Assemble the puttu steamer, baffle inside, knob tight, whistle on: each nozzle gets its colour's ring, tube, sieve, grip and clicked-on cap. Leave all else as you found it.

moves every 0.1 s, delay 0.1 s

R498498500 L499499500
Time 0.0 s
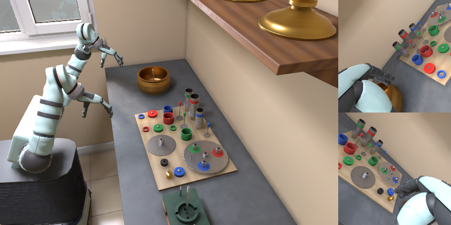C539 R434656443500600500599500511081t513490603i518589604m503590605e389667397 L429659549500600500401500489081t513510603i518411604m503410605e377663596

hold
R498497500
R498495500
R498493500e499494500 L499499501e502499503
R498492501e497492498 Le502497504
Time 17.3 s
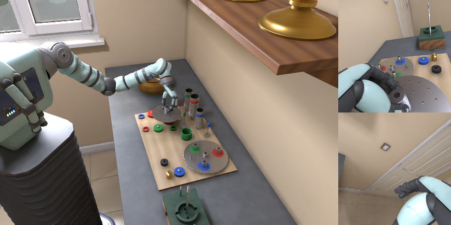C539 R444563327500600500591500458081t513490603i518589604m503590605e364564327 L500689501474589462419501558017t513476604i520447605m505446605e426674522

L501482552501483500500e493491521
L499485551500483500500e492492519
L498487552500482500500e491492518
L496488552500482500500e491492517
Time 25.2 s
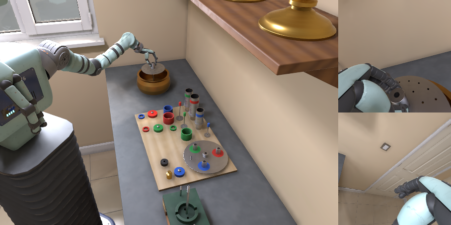C539 R443563327500600500591500458081t513490603i518589604m503590605e364564327 L478687605527590467420503441017t512476604i520448605m506446604e403662550

L498490501
L498494499499500500500i499508498m499508497
hold
L499497499
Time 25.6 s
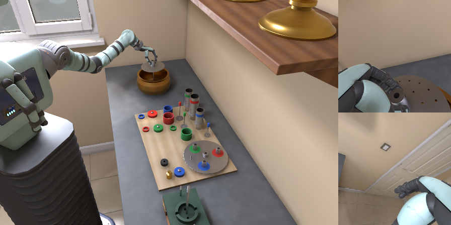C539 R444563327500600500591500458081t513490603i518589604m503590605e364564327 L478684606527589463420500441017t512476604i520448605m506446604e404660551

hold
L501501499502500500500t502483495
L503504497503500501500
L502504497502500501500
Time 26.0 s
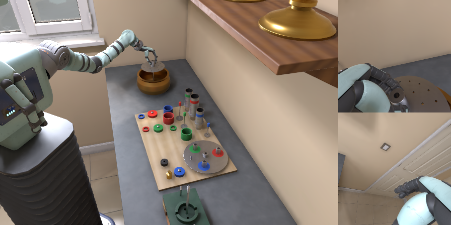C539 R444563327500600500591500458081t513490603i518589604m503590605e364564327 L478685605527589464420501441017t511476604i520448606m505446605e404660551

L499503499
L498504499
L498504499
hold
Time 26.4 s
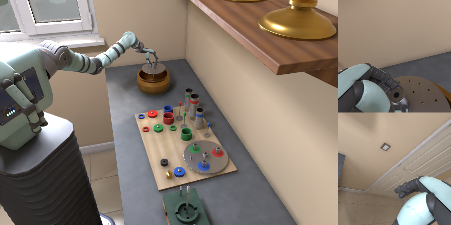C539 R444563327500600500591500458081t513490603i518589604m503590605e364564327 L479687605527590466420501441016t512476604i520448606m505446605e404661550

hold
L499503500500500501500
hold
hold
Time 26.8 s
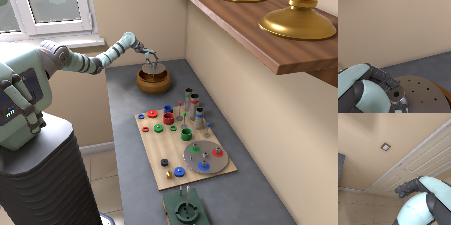C539 R443563327500600500591500458081t513490603i518589604m503590605e364564327 L479687605526590466419501441016t513476604i520448606m505446604e405661550

L497499500499500500500
L496494501498500499500
L496491501498500499500e502499500
L497489501498500499500t502483494
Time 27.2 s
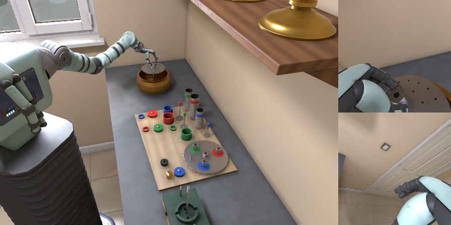C539 R444563327500600500591500458081t513490603i518589604m503590605e364564327 L478687605527590465419501441016t512476604i520448606m505446605e404660551

L497491500
hold
hold
hold
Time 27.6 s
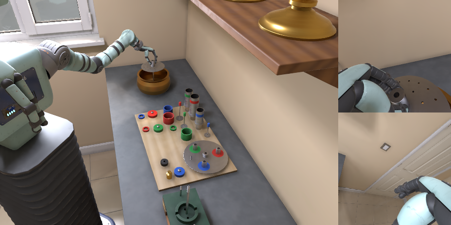C539 R444563327500600500591500458081t513490603i518589604m503590605e364564327 L478684606527589463419500441016t512476604i520448606m505446605e405660551

L499501497502500500500
L500503495503500501500
L500504496
L499504498501500500500
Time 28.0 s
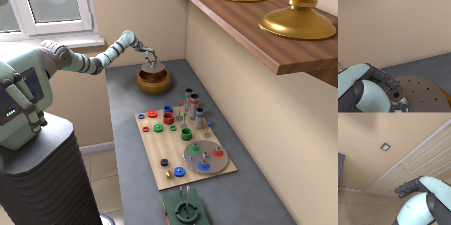C539 R444563327500600500591500458081t513490603i518589604m503590605e364564327 L478685605527590465419501441016t513476604i520448606m505446605e404661550

L498504500
L498503500
L499501499
Lt503483495i498509497
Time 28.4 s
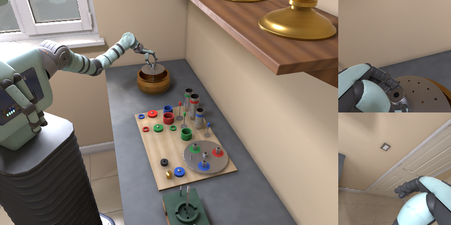C539 R444563327500600500591500458081t513490603i518589604m503590605e364564327 L478688605526590466419501441016t513476604i520448606m505446605e404662549

hold
hold
L498508499
L498519499
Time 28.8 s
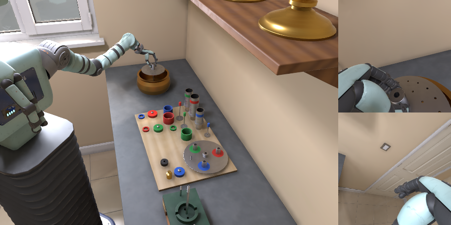C539 R444563327500600500591500458081t513490603i518589604m503590605e364564327 L478689604526590466419501441016t514476604i520448606m505446604e404662549

L499523500
L499523500
L498522499
L498522499
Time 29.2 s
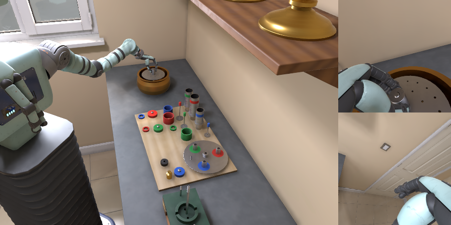C539 R444563327500600500591500458081t513490603i518589604m503590605e364564327 L478699605527590466419501441016t514476604i520448606m505446604e405664548

L498522499
L499521499t500483495
L499514499
L498507499t500487496i499507498m500506498
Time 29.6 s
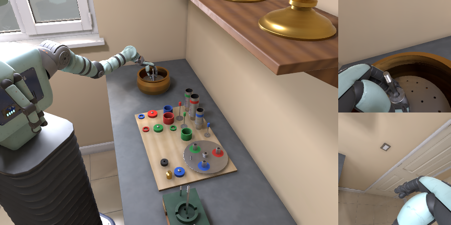C539 R444563327500600500591500458081t513490603i518589604m503590605e364564327 L478710605527590466419501441016t514476604i520448606m505446604e407664547

Lt501495499i500502500m500502500
Lt501500500i500499500m500499500
L499498499t501501500i500499500
Lt501502500i500498500m500499500
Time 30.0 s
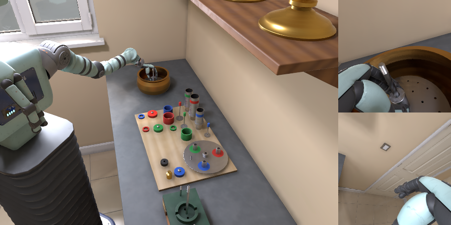C539 R443563327500600500591500458081t513490603i518589604m503590605e364564327 L478712604527590466419501441019t513477605i520446606m505445605e407664547

Lt500502500i500498500m500498500
Lt500505500i499493500m500494500
Lt499507500i500491499m500491500
Li500493499m500494500
hold
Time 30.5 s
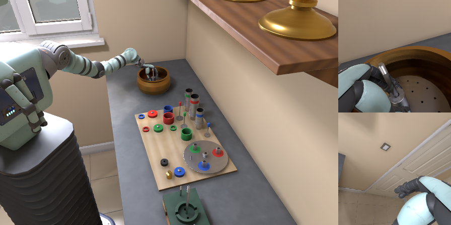C539 R444563327500600500591500458081t513490603i518589604m503590605e364564327 L478712604526590466419501441030t513482605i519440606m505439605e407664547

hold
hold
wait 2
R498499499 L499497500
R498502499e501504499 Le500504499
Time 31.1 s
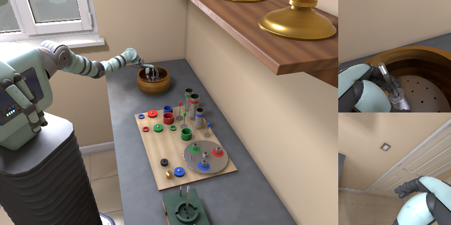C539 R444563327500600500591500458081t513490603i518589604m503590605e364564327 L478712604526590466419501441036t513485605i520436605m505436605e407664547

R498507499e502510499 L499497499e499510499
R499511498e503515499 Le497515500
R499513498e503517499 Le497516501
R499514499e503517499 Le497516501
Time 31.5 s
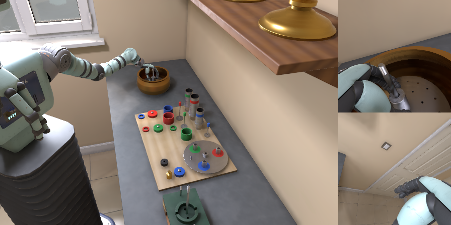C539 R444567327500600500591500458081t513490603i518589604m503590605e365568326 L478712604526590466419501441036t513485605i520436605m505436605e407668546

R498512500e502515499 L498498500e498514501
R497508500e501512499 Le499511501
R497503500e501507499 L499498499
R497500499 L499498499
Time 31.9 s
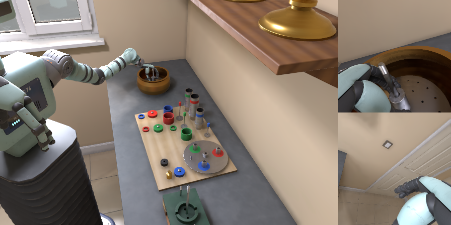C539 R444573327500600500591500458081t513490603i518589604m503590605e366575326 L478712605526590466420501441036t513485605i520436605m505436605e406674547

hold
hold
R498499499
hold
L499495500
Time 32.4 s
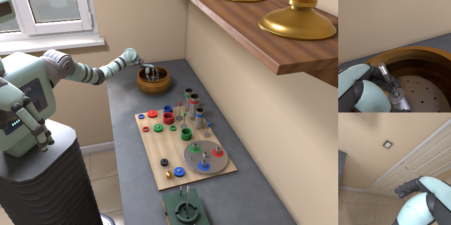C539 R443573327500600500591500458081t513490603i518589604m503590605e366575325 L478712604527590466419501441036t513485605i520436605m505436605e406675547

L499489500
L499479499
L498467499
L498459499
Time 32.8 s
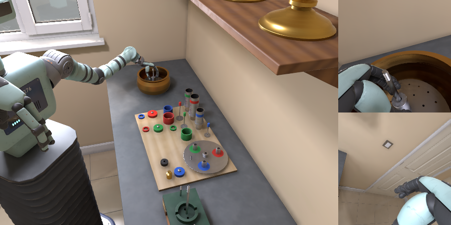C539 R444573327500600500591500458081t513490603i518589604m503590605e366575325 L478708604527590466420501441036t513485605i520436605m505436605e405674547

L500458497
L503463489501501500500
L509472476502504500500
L515482464502505501500
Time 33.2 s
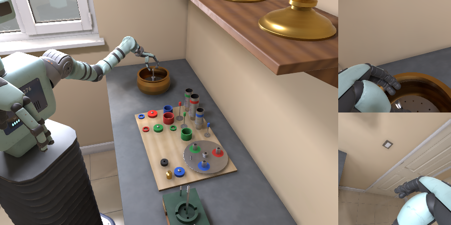C539 R443573327500600500591500458081t513490603i518589604m503590605e366575325 L479691602526591467419502441036t513485605i520436605m505436605e403672550

L519488457503506501500e505512489
L520492453503507501500t500501500i500499500m500499500e507513487
L520495451503507501500
L520496451504508501500
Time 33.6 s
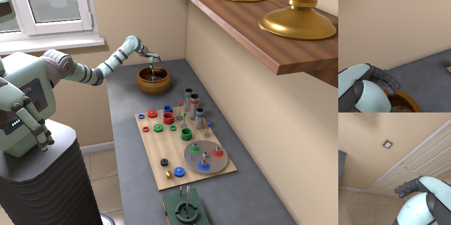C539 R444573327500600500591500458081t513490603i518589604m503590605e366575326 L487686585522593469414503448037t513485605i520436605m505436605e405676546

L520497452504508501500
L521498452503507501500
L520500452503507501500e514508486
L520500452503507500500
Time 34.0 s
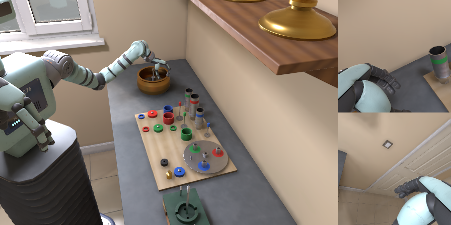C539 R444573327500600500591500458081t513490603i518589604m503590605e366575326 L496685564517595474409504458038t513486605i520435605m505435605e408680541

L520500452503507500500
L520501452503507501500
L519502453503507501500
L519502453503507501500e520503482
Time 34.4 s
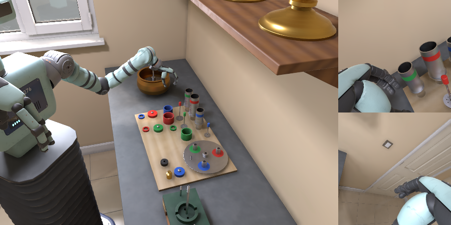C539 R444573327500600500591500458081t513490603i518589604m503590605e366575326 L505686543513597477405505468038t513486605i520435605m505435605e415682535

L520503452504507501500
L520503452504507501500
L520504453503507501500
L519504453503507500500
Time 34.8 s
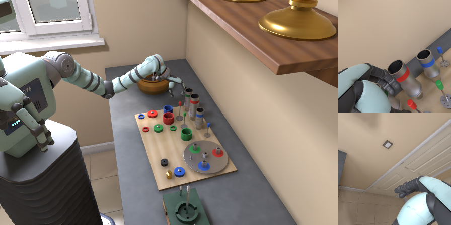C539 R444573327500600500591500458081t513490603i518589604m503590605e366575326 L514688522509598482403505478038t513486605i520435605m505435605e424683527

L519504453504507500500
L519505453504507501500
L519506453503507501500
L519506454503507501500
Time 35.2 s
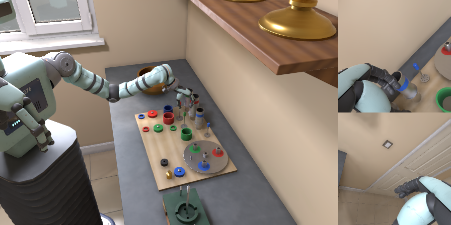C539 R443573327500600500591500458081t513490603i518589604m503590605e366575325 L524691501505599487401504489038t513486605i520435605m505435605e434682517

L519507454503507501500
L519508454503506500500
L519510454504506500500
L519511455504507500500
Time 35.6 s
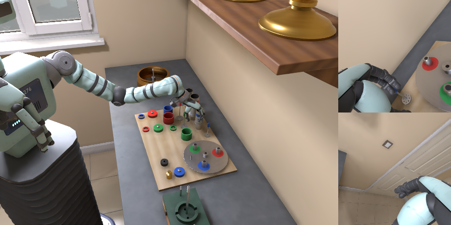C539 R444573327500600500591500458081t513490603i518589604m503590605e365575325 L533695480502600492400502499038t513486605i520435605m505435605e443678506

L519512455503507500500
L517514459503506501500
L514516466502505501500
L510516475501503500500
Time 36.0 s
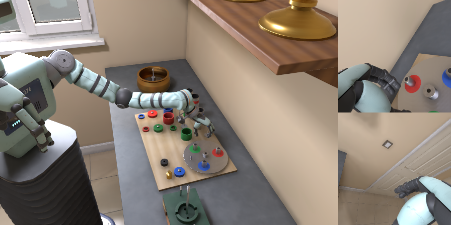C539 R443573327500600500591500458081t513490603i518589604m503590605e365575325 L541702461500600498400500510038t513486605i520435605m505435605e451671492

L505513486501502499500
L501509495
hold
hold
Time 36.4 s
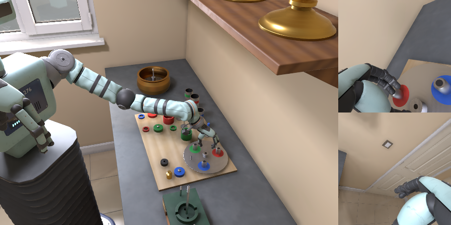C539 R443573326500600500591500458081t513490603i518589604m503590605e365575325 L545708453500600501401500513038t513486605i520435605m505435605e454668486

hold
hold
L499499500
hold
L499504500
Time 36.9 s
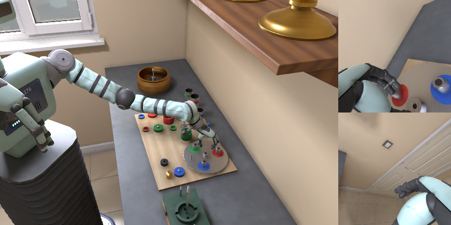C539 R443573327500600500591500458081t513490603i518589604m503590605e365575325 L545708453500600500401500513038t513486605i520435605m505435605e454668486

L499510500
L498518501
L498524501t500497500i500502500m500502500
L499522501t500494500i500505500m500505500
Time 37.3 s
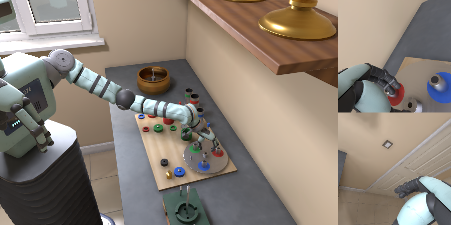C539 R443573327500600500591500458081t513490603i518589604m503590605e365575325 L545714453500600500401500513038t513486605i520435605m505435605e453668485

L499515501
L499507501t500495500i500504500m500505500
Lt500495500i500504500m500504500
Lt500495500i500504500m500504500
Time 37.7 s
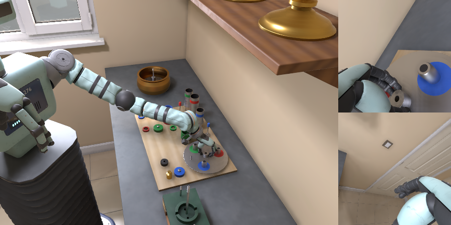C539 R444573327500600500591500458081t513490603i518589604m503590605e365575325 L545721453500600500401500513028t513480605i520440605m505440605e453668484

Lt500501500i500504500m500504500
Li500502500m500502500
Lt500490497i500504499m500503498
Lt502479494i499508498m500508497
Lt503471489i498512496m500511495
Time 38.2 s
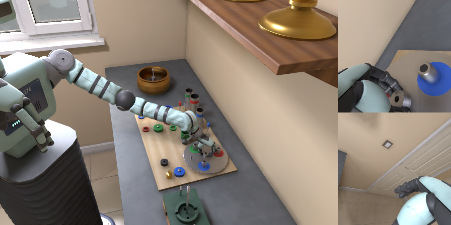C539 R443573327500600500591500458081t513490603i518589604m503590605e365575325 L545721453500600500401500513023t513479605i520444605m505444605e453668484

Lt503474490
Lt502474490i498513496m500513495
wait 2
L498498501
L498497502
hold
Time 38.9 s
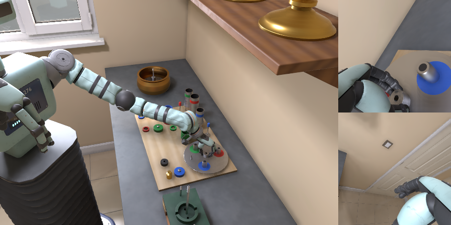C539 R444573327500600500591500458081t513490603i518589604m503590605e365575325 L545722453500600500401500513019t513476604i520445605m506444605e453668484

hold
L498491501
L498482501
L495469503
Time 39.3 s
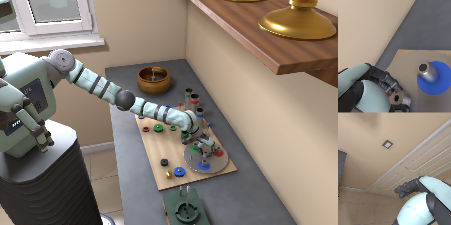C539 R444573327500600500591500458081t513490603i518589604m503590605e365575325 L545721453500600500401500513019t513476604i520445605m506444605e453668484

L491457507
L484452513500499500500
L478453520
L473459527500498500500
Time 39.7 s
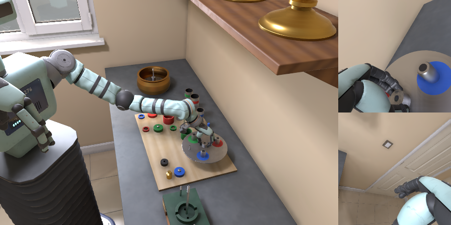C539 R444573327500600500591500458081t513490603i518589604m503590605e365575325 L541705457500600500401500512019t513476604i520445605m506444605e451672490

L471465532
L470471536500498501500
L469475539500498501500
L468478540500498501500
